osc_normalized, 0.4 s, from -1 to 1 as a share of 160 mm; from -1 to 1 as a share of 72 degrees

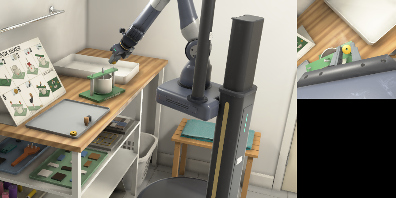R 469 136 162, 65 -3 -76, -5 -100 0, 25. Base. Camera -926 1541 769, 59 -72 -38, -76 -65 7

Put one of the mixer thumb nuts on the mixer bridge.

[0.000, 0.000, 0.000, 0.000, 0.000, -0.008, 0.77, 0.000, 0.000, 0.000]
